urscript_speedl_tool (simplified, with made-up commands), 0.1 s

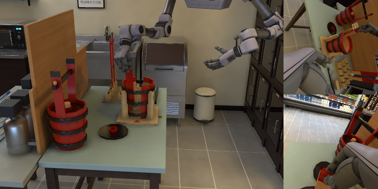R -75 484 1599, 29 95 -11, -58 9 -81, 3, tips 15 36 124, 21 53 126, 5 54 125, -12 43 56, -28 40 50. L 406 434 1724, -62 8 78, 54 -67 50, 96, tips 15 12 123, 26 -105 124, 5 -106 125, -16 -106 122, -40 -102 103. Base. Camera 795, 0 37 93, 100 0 0

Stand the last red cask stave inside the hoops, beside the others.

right: speedl(in_tool([-0.053, -0.005, 0.154, 0.00, 0.00, 0.00]), a=5)
right: rq_move(255)
right: set_thumb([0.013, 0.009, 0.001])
right: set_index([0.000, -0.003, -0.010])
right: set_middle([0.000, 0.014, 0.013])
right: set_ring([0.000, 0.000, 0.000])
right: set_little([0.000, 0.000, 0.000])
left: speedl(in_tool([0.000, 0.000, 0.000, 0.00, 0.00, 0.00]), a=5)
left: rq_move(0)
left: set_thumb([0.000, 0.000, 0.000])
left: set_index([0.000, 0.000, 0.000])
left: set_middle([0.000, 0.000, 0.000])
left: set_ring([0.000, 0.000, 0.000])
left: set_little([0.000, 0.000, 0.000])
set_base([0.000, 0.000, 0.00])
